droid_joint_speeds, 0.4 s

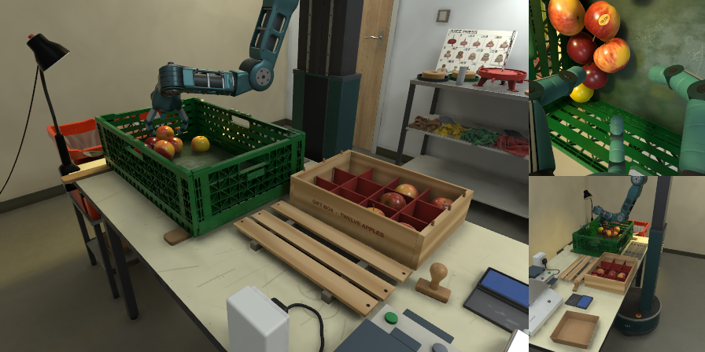R joints 10 15 86 -66 -100 -90, 424 -225 173, -5 -43 -90, 34 84 -42, 80, tips 0 -48 152, 42 25 152, -42 24 152. Torso joints 765. Base. Camera 893 797 532, -59 -67 -45, -75 67 0

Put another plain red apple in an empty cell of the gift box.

[0.16, 0.03, -0.35, 0.03, 0.22, 0.27, 0.46, 0.000, 0.000, 0.000, 0.000, 0.000, 0.000, 0.000, 0.000, 0.000, 0.000, 0.000, 0.000, 0.000]
